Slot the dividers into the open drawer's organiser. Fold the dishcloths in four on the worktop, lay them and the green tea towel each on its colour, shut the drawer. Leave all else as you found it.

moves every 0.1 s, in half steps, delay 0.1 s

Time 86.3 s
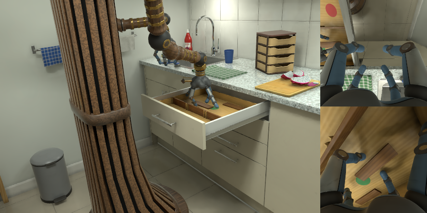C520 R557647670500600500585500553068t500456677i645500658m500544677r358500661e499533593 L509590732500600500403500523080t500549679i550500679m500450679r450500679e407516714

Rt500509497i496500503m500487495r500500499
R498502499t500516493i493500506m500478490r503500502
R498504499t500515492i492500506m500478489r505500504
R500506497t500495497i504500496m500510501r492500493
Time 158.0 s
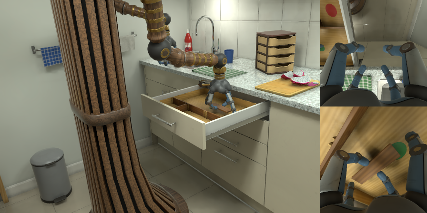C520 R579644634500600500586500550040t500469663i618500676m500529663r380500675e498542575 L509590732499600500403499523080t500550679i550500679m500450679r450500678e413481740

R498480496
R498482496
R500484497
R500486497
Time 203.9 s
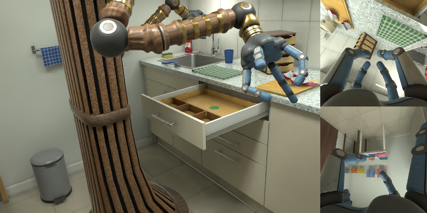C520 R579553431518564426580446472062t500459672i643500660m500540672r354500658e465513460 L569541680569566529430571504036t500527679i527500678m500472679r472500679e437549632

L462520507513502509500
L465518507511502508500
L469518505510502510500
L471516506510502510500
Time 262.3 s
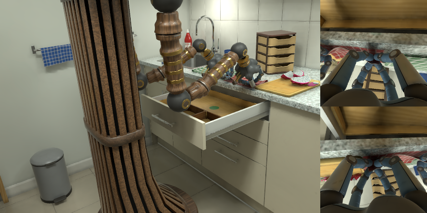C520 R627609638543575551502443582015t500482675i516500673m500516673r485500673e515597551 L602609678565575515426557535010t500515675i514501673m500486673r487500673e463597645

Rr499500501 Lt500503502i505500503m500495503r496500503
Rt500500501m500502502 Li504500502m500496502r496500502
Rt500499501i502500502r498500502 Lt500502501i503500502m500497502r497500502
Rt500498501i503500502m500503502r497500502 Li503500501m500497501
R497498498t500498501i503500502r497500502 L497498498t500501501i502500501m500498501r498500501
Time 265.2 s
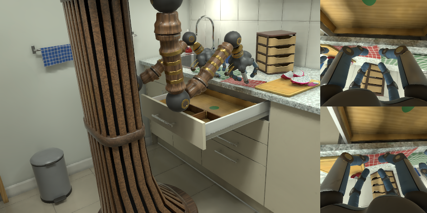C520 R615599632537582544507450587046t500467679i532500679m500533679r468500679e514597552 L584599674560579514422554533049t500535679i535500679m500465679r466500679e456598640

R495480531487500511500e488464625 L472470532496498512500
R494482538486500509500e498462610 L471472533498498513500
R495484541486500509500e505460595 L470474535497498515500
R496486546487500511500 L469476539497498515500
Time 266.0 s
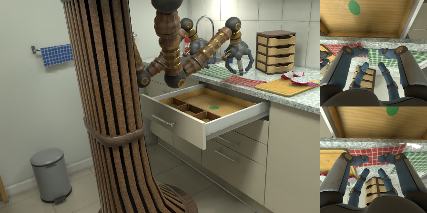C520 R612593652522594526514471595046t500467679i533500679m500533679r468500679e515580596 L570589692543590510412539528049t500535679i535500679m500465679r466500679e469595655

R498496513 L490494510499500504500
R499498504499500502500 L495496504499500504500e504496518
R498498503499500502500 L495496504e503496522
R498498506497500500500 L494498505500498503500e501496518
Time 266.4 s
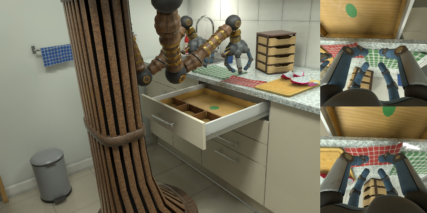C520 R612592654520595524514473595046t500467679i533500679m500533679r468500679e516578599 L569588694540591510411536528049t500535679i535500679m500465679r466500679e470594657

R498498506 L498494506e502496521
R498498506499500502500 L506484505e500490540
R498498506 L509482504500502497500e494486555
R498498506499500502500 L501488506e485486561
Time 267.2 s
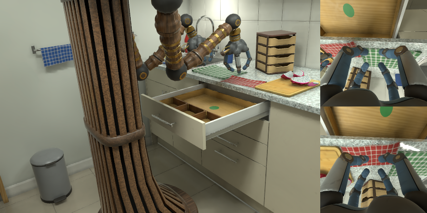C520 R612593658517596521515477596046t500467679i533500679m500533679r468500679e517575603 L567587698537592510410533526049t500535679i535500679m500465679r466500679e464591675

R493502537490498507500 L477498538495500516500e475444618
R492506538490498507500 L477498545494500518500e479436621
R490508540491496508500 L479498546493500520500e486434607
R490510537491496508500 L481494543493498520500e493434591
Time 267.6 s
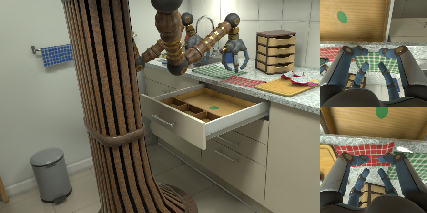C520 R610594666512598513514485598046t500467679i533500679m500533679r468500679e519570609 L561588707525597507406522525049t500535679i535500679m500465679r466500679e459581697

R490510535490498507500 L484494543494498518500e496434579
R488514536490498507500 L485494544494500518500e498438570
R490516535492498507500 L485494544493500517500e502442558
R491516533492496507500 L488496541494500515500e502448548
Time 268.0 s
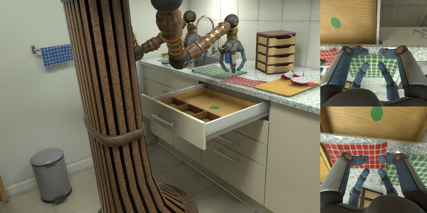C520 R607598676504600505513495599046t500467679i533500679m500533679r468500679e523562616 L557588718509600502403508523049t500535679i535500679m500465679r466500679e457564717

R491514526494498505500 L490498535496500512500e504458538
R491512518495498504500 L493498527497500510500e506468529
R495508511498498503500 L495496516500500507500e503472522
R498502506 L496496509499500504500e501474518
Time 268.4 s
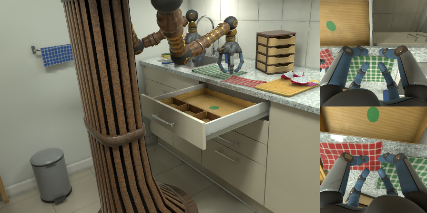C520 R606601681500600500511500599046t500467679i533500679m500533679r468500679e525558619 L555588725501600500403501523049t500535679i535500679m500465679r466500679e458556724

R499500502 Le499482514
R498500499500500500500 L498498499
hold
hold
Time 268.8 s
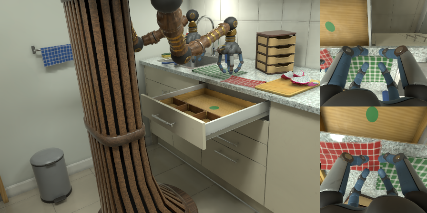C520 R606601682500600500511500599046t500467679i533500679m500533679r468500679e525558619 L555588726500600500403500523049t500535679i535500679m500465679r466500679e457554726

R498500496
R498506496
R500512497
R501518496
R499522494
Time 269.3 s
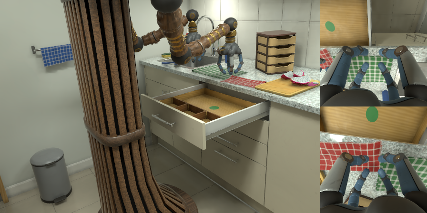C520 R606603682500600500511500599046t500467679i533500679m500533679r468500679e525558619 L555587726500600500403500523049t500535679i535500679m500465679r466500679e457554726

R499524494
R500524497
R500520497
R498514496
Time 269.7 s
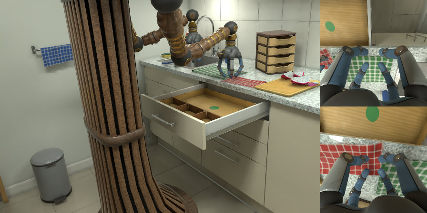C520 R606608681500600500511500599046t500467679i533500679m500533679r468500679e525560617 L555587726500600500403500523049t500535679i535500679m500465679r466500679e457554726

R498506496
R500502497
hold
hold
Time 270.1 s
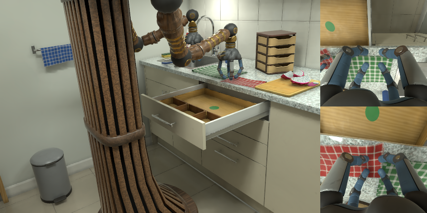C520 R606611681500600500511500599046t500467679i533500679m500533679r468500679e525561617 L555587726500600500403500523049t500535679i535500679m500465679r466500679e457554726

hold
hold
R500496497
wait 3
R498500496
R498504496
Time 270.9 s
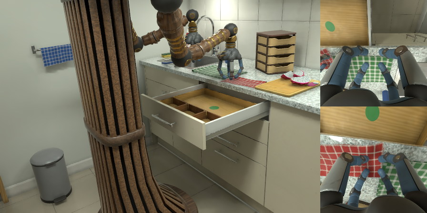C520 R606610681500600500511500599046t500467679i533500679m500533679r468500679e525561617 L555587726500600500403500523049t500535679i535500679m500465679r466500679e457554726

R500506497
R500508497
R500508497
R500508497
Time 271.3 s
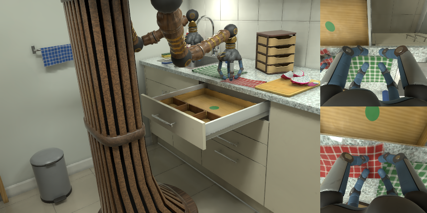C520 R606612681500600500511500599046t500467679i533500679m500533679r468500679e525561616 L555587726500600500403500523049t500535679i535500679m500465679r466500679e457554726

R501510496
hold
R498508496i501500501
Ri502500501m499501501r499500500
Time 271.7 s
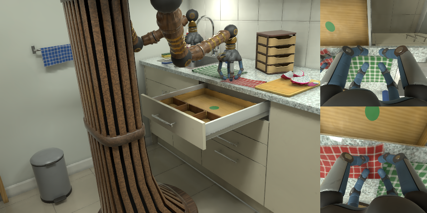C520 R606612681500600500511500599045t500468679i532500678m500532678r468500679e526561616 L555587726500600500403500523049t500535679i535500679m500465679r466500679e457554726

hold
Rt500499501
Ri502501502r499501501
hold
Ri503501502
hold
Rm499502501
R501508496t500502499i498500499m500498499r503500499
Rt500507497i491500496m500491496r510500496
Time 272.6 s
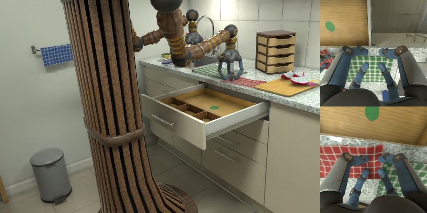C520 R606612681500600500511500599045t500468679i532500679m500532679r468500679e526561616 L555587726500600500403500523049t500535679i535500679m500465679r466500679e457554726

R500508493t500514494i480500491m500480491r520500491
R500506493t500521489i471500484m500471484r530500483
Rt500522487i469500480m500469480r531500479
R499500494t500516490i478500485m500477485r522500485
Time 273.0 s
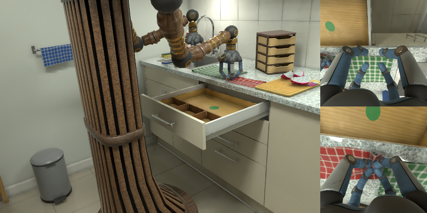C520 R606614681500600500511500599011t500483672i513500670m500514670r488500670e526562616 L555588726500600500403500523049t500535679i535500679m500465679r466500679e457554726

R500502493t500515491i478500485
R502506494m500477485r521501485
R502508494t500516490i477500484m500477484r522501484
R502510494
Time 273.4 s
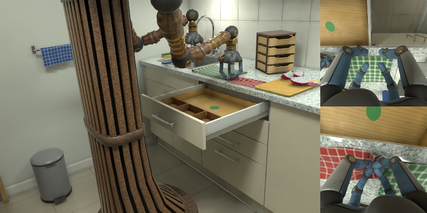C520 R606614680500600500511500599009t500484672i512500670m500513670r488499670e526562615 L555587726500600500403500523049t500535679i535500679m500465679r466500679e457554726

hold
R503508492
hold
R503508492
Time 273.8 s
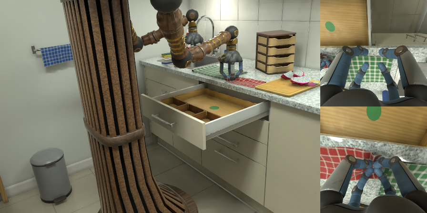C520 R607614680500600500511500599009t500484672i512500670m500513670r488499670e526562615 L555588726500600500403500523049t500535679i535500679m500465679r466500679e457554726

R503506492
R503506492
R503506492t500516490
R503506492
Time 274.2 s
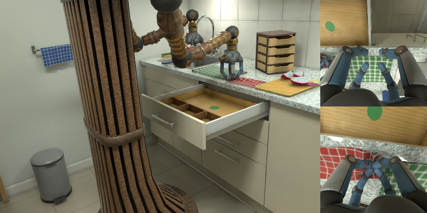C520 R607614679500600500511500599009t500484672i512500670m500513671r488499670e526562615 L555587726500600500403500523049t500535679i535500679m500465679r466500679e457554726

R503506492i476500484m500476483
R503508492r523500484
R502508491
Rt500517490i476500483
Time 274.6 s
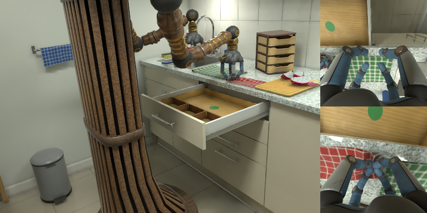C520 R608614679500600500511500599009t500485672i512500671m500513671r488500670e527563615 L555587726500600500403500523049t500535679i535500679m500465679r466500679e457554726

R502506494m500475483
hold
Rt500517489i475500482m500474482r524500482
R499508494
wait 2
R501504496
R502500494
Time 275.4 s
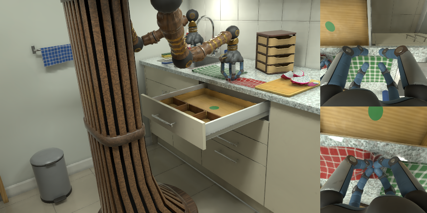C520 R608614679500600500511500599009t500485673i512500671m500513671r489500671e527563615 L555587726500600500403500523049t500535679i535500679m500465679r466500679e457554726

R500490493
R500480493t500518488i474500482
R502474494502502501500
R502472494i474500481m500474481r525500482
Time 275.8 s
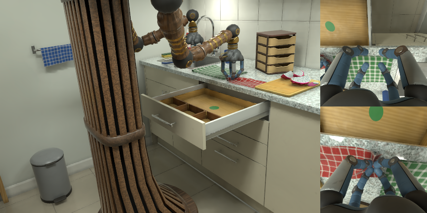C520 R608610678500600500511500599009t500485673i512500672m500513672r488500671e527562615 L555587726500600500403500523049t500535679i535500679m500465679r466500679e457554726

R503472492
R504474491500502500500
R505474489t500519488
R505474489499502502500
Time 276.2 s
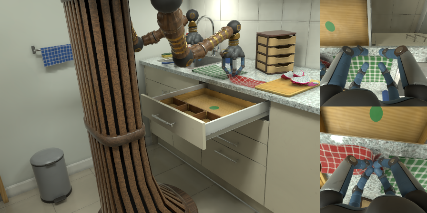C520 R609606677500600501512499599009t500484673i512500672m500513672r489500671e527561616 L555587726500600500403500523049t500535679i535500679m500465679r466500679e457554726

R508476489m500473481r525500481
R507478488500502500500i473500480m500473480
R505484489t500519487r526500480
R503490492500502500500
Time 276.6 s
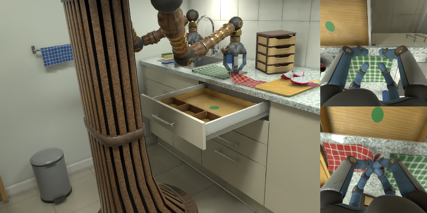C520 R611601675499600500514500599009t500485674i512500672m500513672r489500672e529560617 L555587726500600500403500523049t500535679i535500679m500465679r466500679e457554726

R502494494
Rm500472480
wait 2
R501496496501500498500
R503492492504500498500
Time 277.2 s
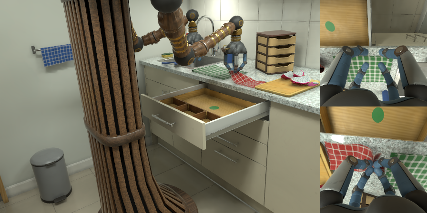C520 R611600674499600500514500599009t500485674i512500672m500513673r489500672e529560617 L555587726500600500403500523049t500535679i535500679m500465679r466500679e457554726

R505488486507502500500
R509484482510502500500t500520487
R514482478513502499500e498504496
R517482473514504498500m500472479e496506495
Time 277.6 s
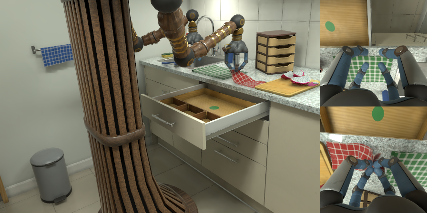C520 R613597672500600506515494599009t500485674i512500672m500513673r489500672e528562616 L555587726500600500403500523049t500535679i535500679m500465679r466500679e457554726

R518484471517504497500i472500479
R521488468517502497500
R522492467516502502500
R523498465515502503500
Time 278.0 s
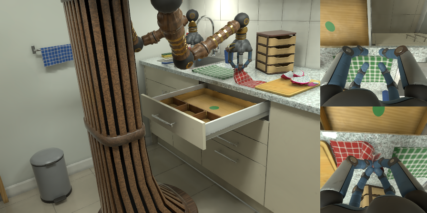C520 R617594667502599517517483597009t500485674i512500672m500513673r489500672e528564613 L555587726500600500403500523049t500535679i535500679m500465679r466500679e457554726

R523502465514502508500
R524504463512502511500
R526506462513500512500
R527510460513500512500e530492497
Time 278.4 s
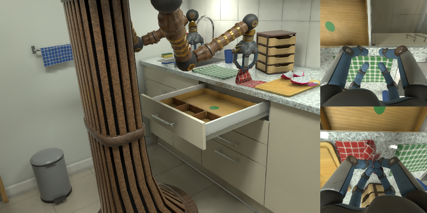C520 R622595660497596527520474594009t500485674i512500672m500513673r489500672e531566611 L555587726500600500403500523049t500535679i535500679m500465679r466500679e457554726

R527512460512502511500e530490500
R522512464511500513500e529486504
R522516464508500513500e529472518
R522520467508500513500e529458528
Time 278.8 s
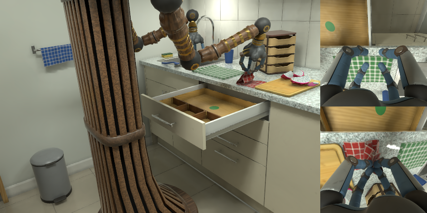C520 R627597653488593536523467592009t500485674i512500672m500513673r489500672e537564610 L555588726500600500403500523049t500535679i535500679m500465679r466500679e457554726

R521524468505500514500e532460524
R520528470503500512500e538470513
R516526475505500511500e536478504
R513522479503500510500e532484501
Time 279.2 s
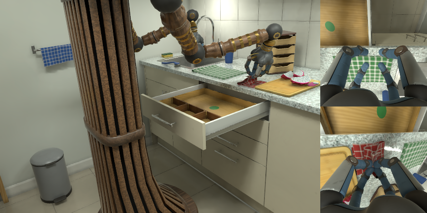C520 R632604646478588541527465590009t500485674i512500672m500513673r489500672e545556615 L555588726500600500403500523049t500535679i535500679m500465679r466500679e457554726

R506514485501500506500e524490498
R504508488500500503500e515496496
hold
R500500497
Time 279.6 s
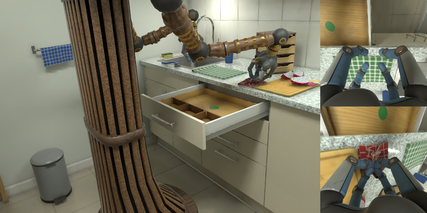C520 R634607643474587542528465589009t500485674i512500672m500513673r489500672e548555615 L555587726500600500403500523049t500535679i535500679m500465679r466500679e457554726

hold
hold
Ri473500479r526500480
Rt500513492i481500487m500480487r518500488
Rt500499500i500500499m500499499r499500500
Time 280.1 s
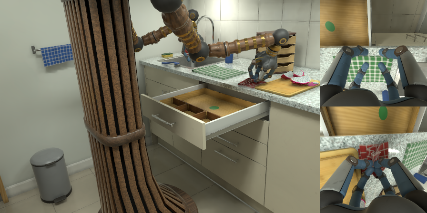C520 R634607643474587542528465589009t500485674i512500672m500513673r489500672e548555615 L555588726500600500403500523049t500535679i535500679m500465679r466500679e457554726

Rt500484504i518500506m500517505r481500506
Rt500480504i524500506m500523506r475501506
Rt500483504i522500506m500521506r478501506
Rt500494501i510500502m500509502r490500502
